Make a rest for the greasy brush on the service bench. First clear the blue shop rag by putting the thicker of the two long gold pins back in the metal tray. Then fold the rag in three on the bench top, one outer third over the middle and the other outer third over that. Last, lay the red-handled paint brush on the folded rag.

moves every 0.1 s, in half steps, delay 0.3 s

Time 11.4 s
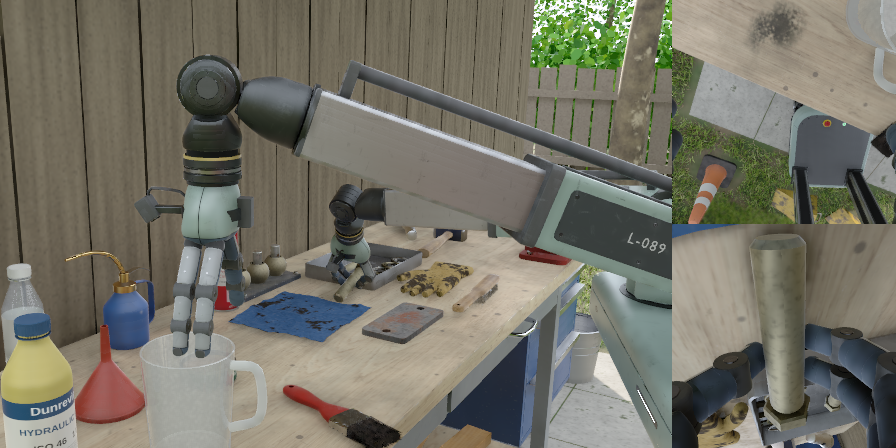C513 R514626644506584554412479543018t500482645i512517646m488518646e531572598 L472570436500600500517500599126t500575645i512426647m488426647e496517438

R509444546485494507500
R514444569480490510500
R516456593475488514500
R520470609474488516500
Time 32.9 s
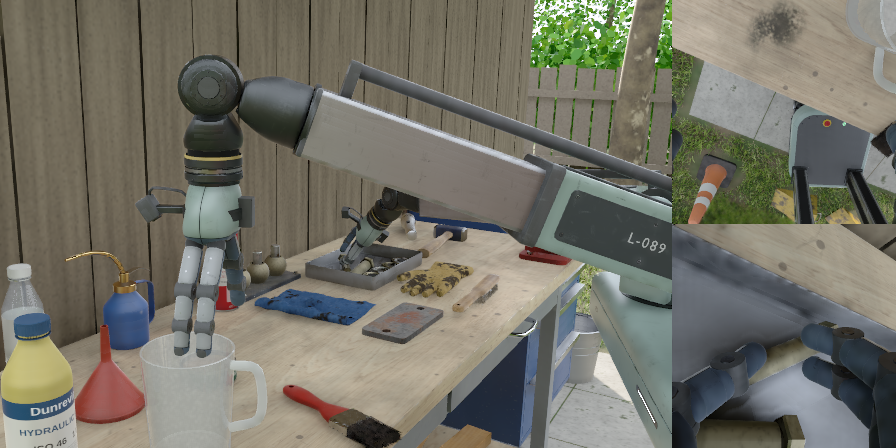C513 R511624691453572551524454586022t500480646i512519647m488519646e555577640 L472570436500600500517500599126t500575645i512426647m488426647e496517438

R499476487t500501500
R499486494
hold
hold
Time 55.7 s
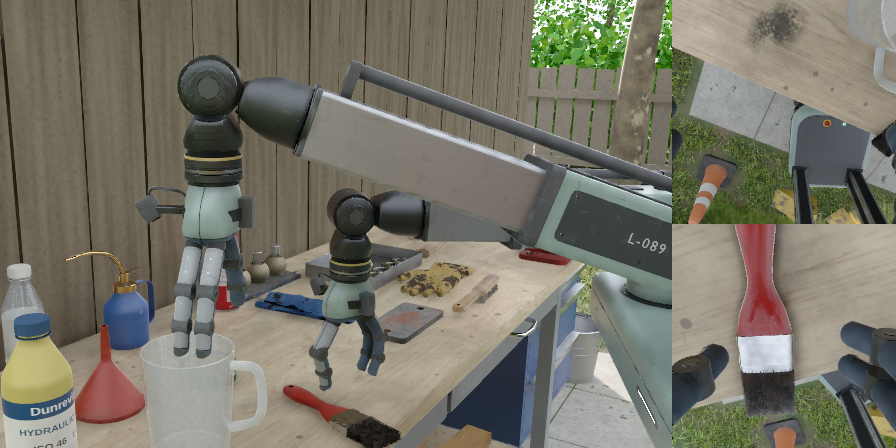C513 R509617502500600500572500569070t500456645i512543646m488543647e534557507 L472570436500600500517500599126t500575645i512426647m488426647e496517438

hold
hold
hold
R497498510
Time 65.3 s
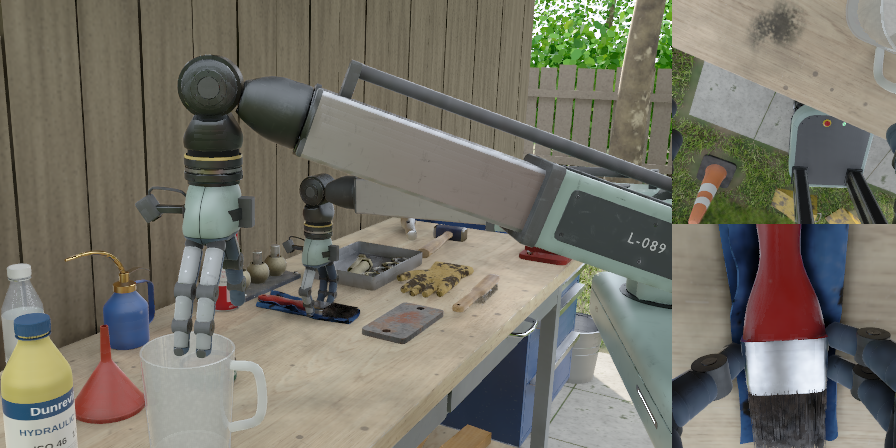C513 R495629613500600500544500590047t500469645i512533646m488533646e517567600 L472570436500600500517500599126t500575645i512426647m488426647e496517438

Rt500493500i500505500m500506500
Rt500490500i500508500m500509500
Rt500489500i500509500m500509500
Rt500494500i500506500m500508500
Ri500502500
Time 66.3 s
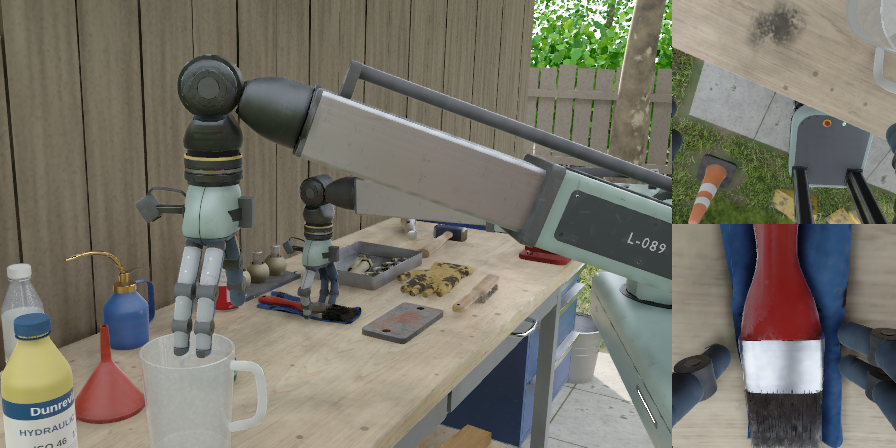C513 R495630613500600500544500590068t500457645i512541646m488543646e517567600 L472570436500600500517500599126t500575645i512426647m488426647e496517438

R504450498t500488500i500512500m500511500
R509436494
R517424490m500510500
R526418484
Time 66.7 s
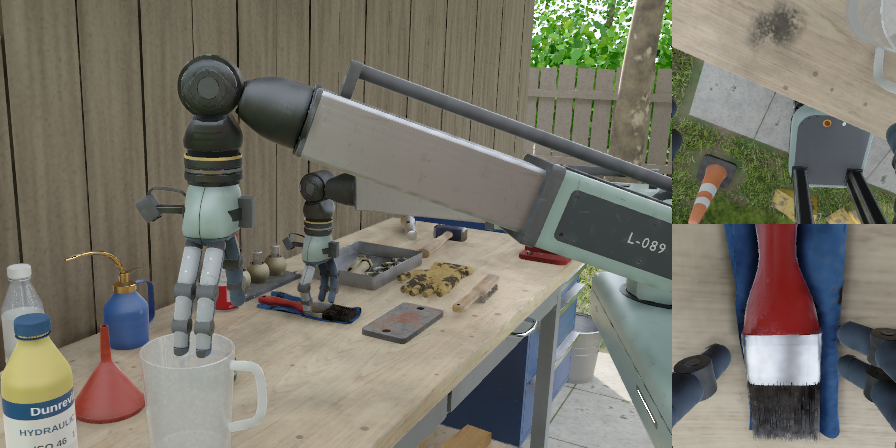C513 R495627613500600500544500590067t500457645i512541646m488542646e517565600 L472570436500600500517500599126t500575645i512426647m488426647e496517438

R533418482
R537422480
R533436482
R525452486
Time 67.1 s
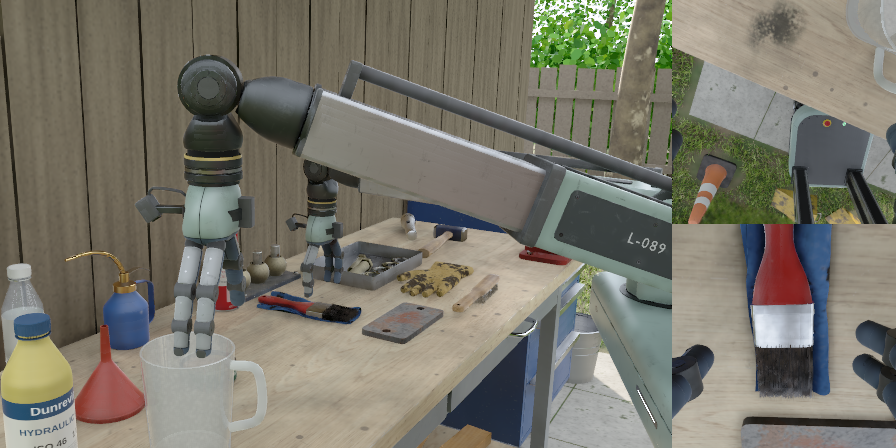C513 R497615611500600500544500590090t500446645i512553647m488553646e519555599 L472570436500600500517500599126t500575645i512426647m488426647e496517438

R514470491
hold
hold
hold
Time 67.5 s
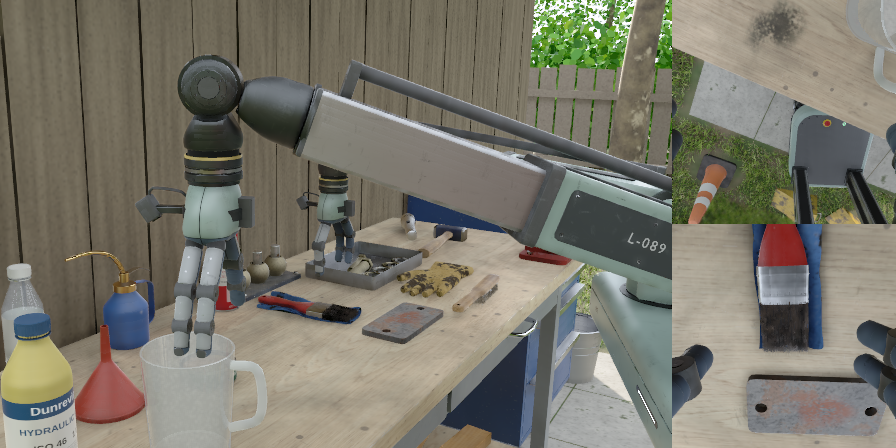C513 R503604608500600500544500590090t500446645i512553646m488553646e524546596 L472570436500600500517500599126t500575645i512426647m488426647e496517438

hold
hold
R503498500
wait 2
R500498500
hold
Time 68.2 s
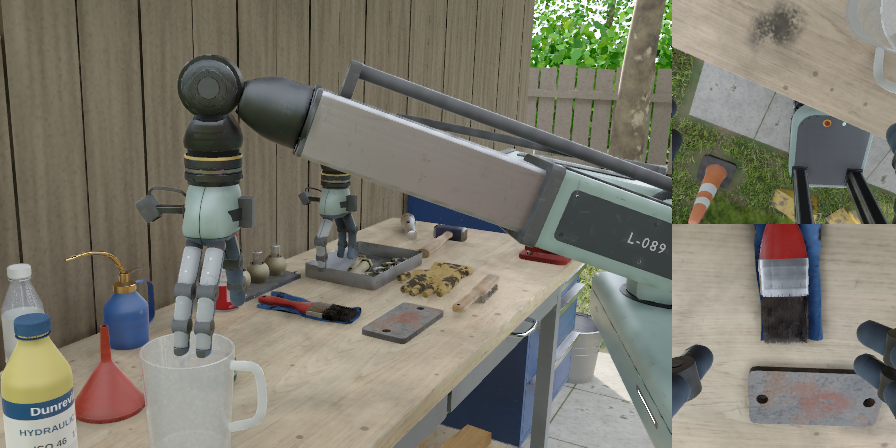C513 R503602608500600500544500590090t500446645i512553646m488553646e525544596 L472570436500600500517500599126t500575645i512426647m488426647e496517438

hold
hold
hold
hold
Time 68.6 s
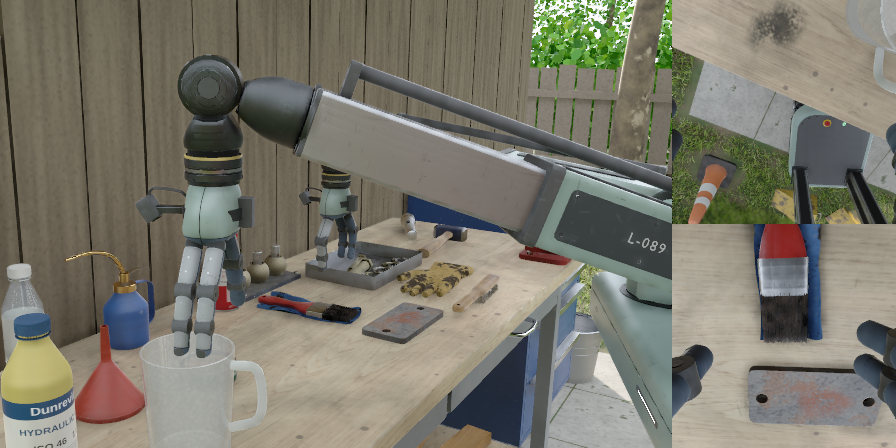C513 R504602608500600500544500590090t500446645i512553646m488553646e525544596 L472570436500600500517500599126t500575645i512426647m488426647e496517438

hold
hold
hold
hold
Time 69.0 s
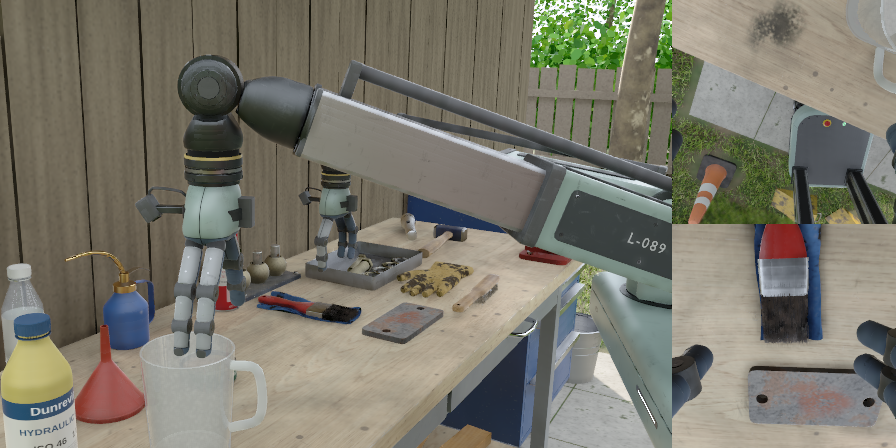C513 R503602608500600500544500590090t500446645i512553646m488553646e525544596 L472570436500600500517500599126t500575645i512426647m488426647e496517438

done
